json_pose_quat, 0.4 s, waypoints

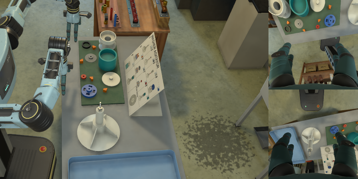R 342 22 386, 0 0 -100, 0 100 0, 112, tips 19 -66 131, 19 66 131, -19 66 131, -19 -66 131. L 336 391 350, 0 0 -100, 0 -100 0, 112, tips 19 66 131, 19 -66 131, -19 -66 131, -19 66 131. Base. Camera 575 -862 1516, 7 61 -79, 99 5 12
{"right": {"position": [0.342, 0.022, 0.386], "rotation": [0.002, 0.000, 1.000, 0.001], "gripper": 0.112, "thumb": [0.019, -0.066, 0.131], "index": [0.019, 0.066, 0.131], "middle": [-0.019, 0.066, 0.131], "ring": [-0.019, -0.066, 0.131]}, "left": {"position": [0.336, 0.391, 0.350], "rotation": [0.001, -1.000, 0.000, -0.002], "gripper": 0.112, "thumb": [0.019, 0.066, 0.131], "index": [0.019, -0.066, 0.131], "middle": [-0.019, -0.066, 0.131], "ring": [-0.019, 0.066, 0.131]}, "base": [0.000, 0.000, 0.000]}

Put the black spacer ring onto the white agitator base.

{"right": {"position": [0.352, 0.028, 0.383], "rotation": [-0.003, 0.000, 1.000, -0.002]}, "left": {"position": [0.346, 0.396, 0.345], "rotation": [-0.001, -1.000, 0.000, 0.003]}, "base": [0.051, 0.034, -0.073]}
